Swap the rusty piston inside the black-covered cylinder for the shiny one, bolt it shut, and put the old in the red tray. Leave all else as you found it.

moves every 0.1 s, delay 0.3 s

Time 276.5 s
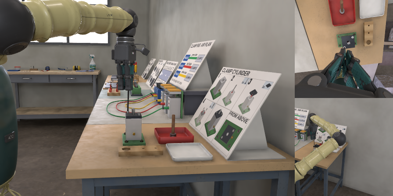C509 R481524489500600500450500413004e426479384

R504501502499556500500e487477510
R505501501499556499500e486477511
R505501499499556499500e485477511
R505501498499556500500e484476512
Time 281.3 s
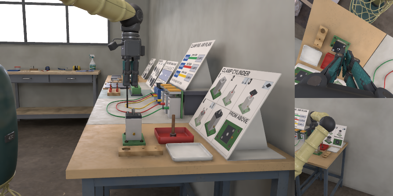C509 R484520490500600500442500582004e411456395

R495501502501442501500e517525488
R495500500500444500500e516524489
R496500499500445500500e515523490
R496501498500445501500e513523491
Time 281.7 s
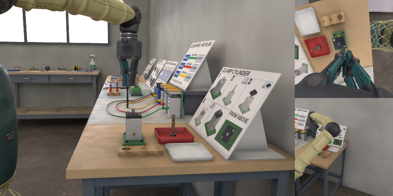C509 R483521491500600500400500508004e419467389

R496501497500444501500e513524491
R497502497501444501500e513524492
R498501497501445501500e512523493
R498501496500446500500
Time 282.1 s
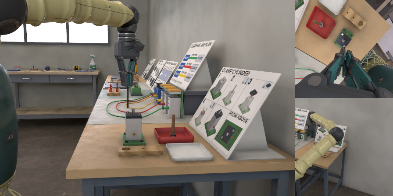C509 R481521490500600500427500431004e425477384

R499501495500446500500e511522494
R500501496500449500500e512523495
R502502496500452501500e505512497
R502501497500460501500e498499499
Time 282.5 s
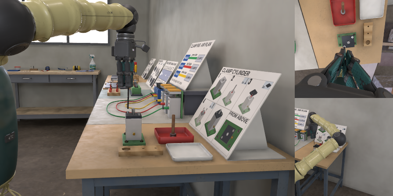C509 R480521488500600500491500400004e429487381

R501499499500471500500
R500501499500482500500
R501504500500492500500
R500504500
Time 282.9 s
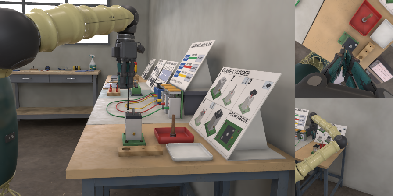C509 R481521486500600500557500418004e430489380

R499503501
R500503500
R500504500
R500504500
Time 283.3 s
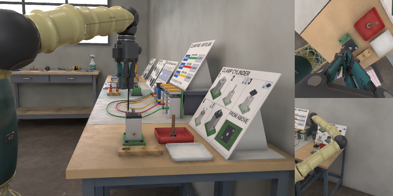C509 R481523486500600500563500422004e431491380

hold
hold
hold
R499501501500511500500
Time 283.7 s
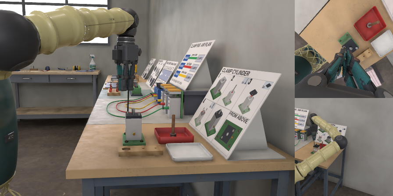C509 R481524486500600500562500422004e431491380

R499502502500523500500e496492501
R498501504499535499500
R498501505499545500500e492482505
R499501506499551500500e492482505
R500501505500553500500e491481506
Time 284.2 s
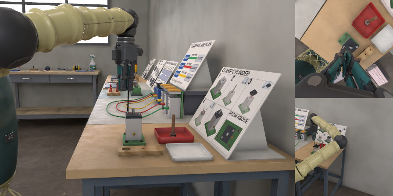C509 R481524487500600500535500406004e429487380

R501501505500554499500e489478507
R501501505499553499500e488477509
R502501505499554500500e488477510
R503501504500555500500e488477511
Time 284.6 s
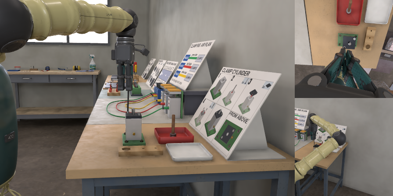C509 R480524489500600500468500405004e425478383

R504501503500555500500e487477511
R505501502500555500500e486477512
R505501501499557499500e485476514
R505501500499558499500e484475515
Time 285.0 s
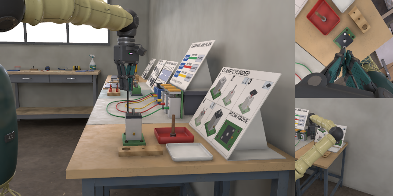C509 R481524491500600500409500459004e420468388

R505501498499558500500e483475515
R504501497499558500500e482475517
R503501496499558500500e480474519
R502501495499558500500e479474521
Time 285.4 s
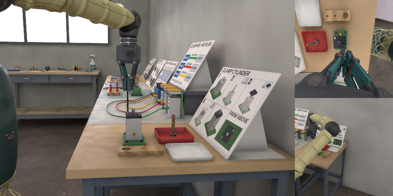C509 R484524491500600501414499552004e413458394

R502501495499559500500e478474523
R501501494499559501500e478475525
R499501495499558500500e476475527
R498501495499558500500e475475530
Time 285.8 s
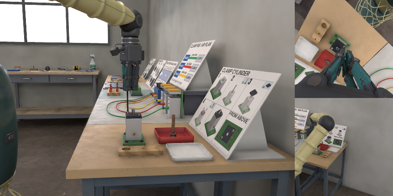C509 R485525489500600501474499597004e404447402

R497501495499558500500e474476534
R496501496499559500500e473477537
R495501497498559500500e473478541
R494501498498558500500e472480545
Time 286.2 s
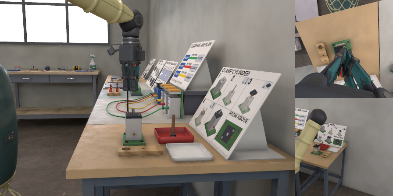C509 R485525486500600501567500574004e393436415

R494501500498558500500e472483549
R495501501498558500500e473486553
R495501501498556500500e476490554
R496500502498551500500e479494551
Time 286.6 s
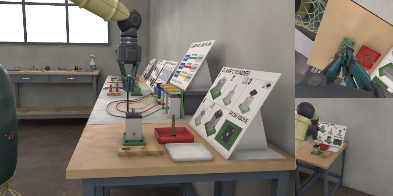C509 R483525485499600501600500506004e382428433

R496500502498542500500e483497544
R498500502499530500500
R499499501499518500500
R500496500499504501500
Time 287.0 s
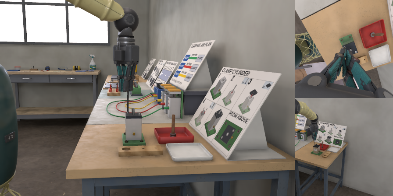C509 R481525486500600501569500428004e373425453

R500492499499497500500
R499488499500497500500
R499489500
R500495501
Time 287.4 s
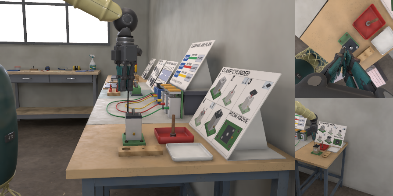C509 R481524487500600500558500419004e371425458

hold
hold
hold
R501500500500490500500
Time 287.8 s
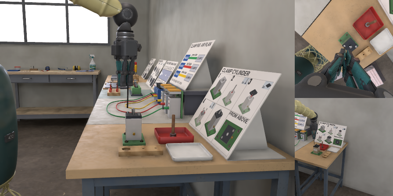C509 R481521486500600500560500420004e371424458

R503500500500477500500e509500477
R503500499500464500500
R504500498501455500500e518504454
R504500499501448500500e523508448
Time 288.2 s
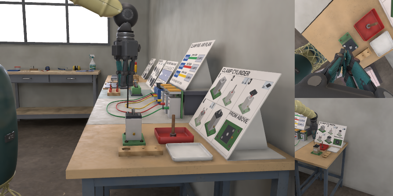C509 R481521487500600500572500431004e372424453

R505501499501444501500e525512449
R504501500500443501500e526515452
R504500502500442500500e527517455
R504500503501442500500e527519459
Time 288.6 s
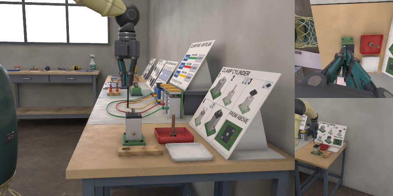C509 R483521486500600500599500510004e381428433

R504500504501442501500e527522463
R503501504500442501500e527524466
R502500505500442500500e526524469
R500500505501443500500e525524472
